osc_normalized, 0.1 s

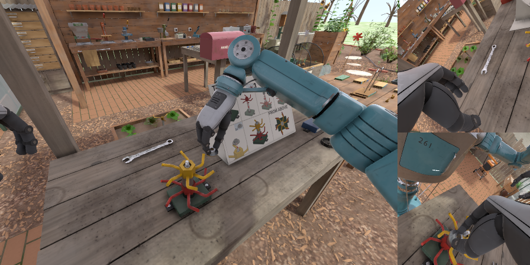R 495 -57 192, -1 1 -100, -62 78 1, 5, tips 15 32 124, 16 59 125, 6 45 62. L 401 297 262, 0 0 -100, -100 0 0, 49, tips 15 -15 124, 21 -78 125, 4 -79 125. Base. Head -4 35. Camera 180 -5 460, 82 -5 -57, -6 -100 0

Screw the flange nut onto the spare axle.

[-0.003, 0.099, -0.007, -0.001, -0.003, 0.147, 1.00, 0.000, 0.000, 0.000, 0.000, 0.000, 0.000, 0.000, 0.000, 0.000, 0.000, 0.000, 0.000, 0.000, 0.000, 0.000, -0.01, 0.000, 0.000, 0.000, 0.000, 0.000, 0.000, 0.000, 0.000, 0.000, 0.000, 0.000, 0.000, 0.000, 0.000]
